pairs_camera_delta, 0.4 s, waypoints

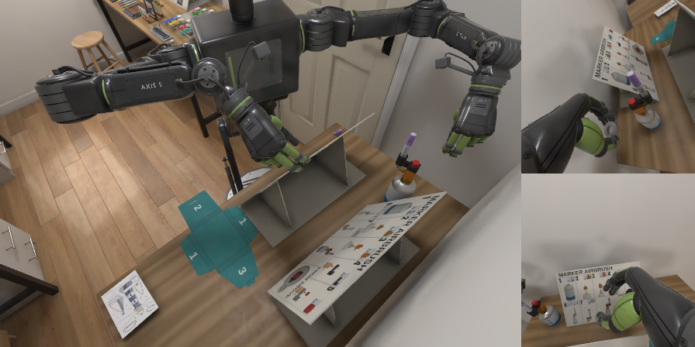R 77 -47 580, 69 31 66, 23 77 -60, 40, tips 15 19 124, 24 74 125, 6 74 125, -10 40 66, -21 39 60. L 489 -72 716, 12 61 79, 43 -75 51, 24, tips 15 -25 125, 23 -63 125, 6 -64 126, -10 -41 57, -21 -41 51. Base. Camera 825, -9 -59 -80

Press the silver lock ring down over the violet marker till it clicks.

R: position x=+0 y=+0 z=+0 rotation rx=+0.0 ry=+0.1 rz=+0.0 grip=-1 thumb thumb_x=+0 thumb_y=+0 thumb_z=+0 index index_x=+0 index_y=+0 index_z=+0 middle middle_x=+0 middle_y=+0 middle_z=+0 little little_x=+0 little_y=+1 little_z=-1 | L: position x=-69 y=-26 z=-50 rotation rx=+2.5 ry=+3.7 rz=+5.8 grip=-15 thumb thumb_x=+0 thumb_y=-17 thumb_z=-4 index index_x=-1 index_y=+6 index_z=-2 middle middle_x=+0 middle_y=+9 middle_z=-4 ring ring_x=-1 ring_y=-1 ring_z=-1 little little_x=+0 little_y=-1 little_z=-1
